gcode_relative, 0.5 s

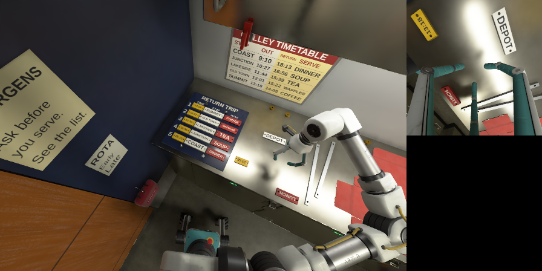R 512 -345 71, -1 1 -100, 26 -97 -1, 56, tips 0 -35 199, 30 17 199, -30 17 199. Base. Camera 214 -2 820, 45 5 -89, 10 -99 -1

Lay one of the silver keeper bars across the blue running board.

G91 G1 X-6.6 Y-143.1 Z-0.9 A0.1 B-0.1 C-25.2 S56.3
